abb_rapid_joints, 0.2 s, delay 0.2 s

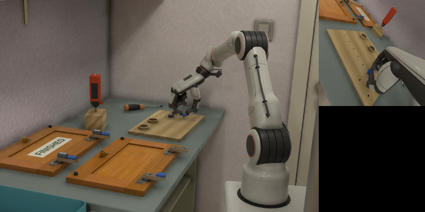R joints 74 30 80 13 87 -128, 357 -530 830, 0 0 -100, 96 27 0, 3, tips 24 48 155, 26 82 157, 9 63 91, -14 59 82, -31 59 74. Torso joints 317. Camera 274 1383 1391, 10 -96 -26, -99 -11 3
MoveAbsJ [73.5,29.9,80.0,13.4,87.5,-127.5], vmax, fine, tool0;
g_MoveTo 2.8;
Set_thumb [24.2,48.4,154.6];
Set_index [25.6,81.9,156.6];
Set_middle [9.0,63.1,91.3];
Set_ring [-14.4,59.3,81.6];
Set_little [-30.8,58.8,73.7];
Set_torso [317.1];

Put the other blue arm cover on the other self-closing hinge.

MoveAbsJ [72.6,26.7,81.0,10.8,91.3,-129.0], vmax, fine, tool0;
g_MoveTo 0.5;
Set_thumb [24.6,52.4,153.2];
Set_index [25.7,78.0,154.8];
Set_middle [9.0,62.9,92.0];
Set_ring [-14.7,59.7,81.4];
Set_little [-30.3,58.8,73.6];
